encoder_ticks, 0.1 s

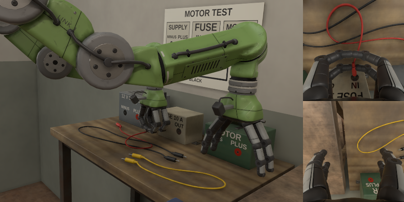R joints 21 -27 68 62 133 130 22, 425 -332 81, 0 0 -100, 0 100 0, 126, tips 18 -74 147, 18 74 147, -18 74 147, -18 -74 147. L joints -22 5 29 66 42 -123 -31, 500 33 29, 1 0 -100, 9 100 0, 0, tips 18 2 128, 18 -8 128, -18 -9 129, -18 12 128. Torso joints 825. Base. Camera -144 -673 336, 65 73 -21, 75 -66 4
2291,1746,2818,2756,3561,3527,2294,126,18,-74,147,18,74,147,-18,74,147,-18,-74,147,1803,2108,2376,2796,2529,650,1691,0,18,2,128,18,-8,128,-18,-9,129,-18,12,128,825,0,0,2048

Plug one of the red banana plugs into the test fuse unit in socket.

2291,1747,2818,2756,3561,3527,2295,126,18,-74,147,18,74,147,-18,74,147,-18,-74,147,1805,2115,2372,2790,2526,654,1687,0,18,-11,116,18,7,120,-18,15,110,-18,-13,111,825,0,0,2048
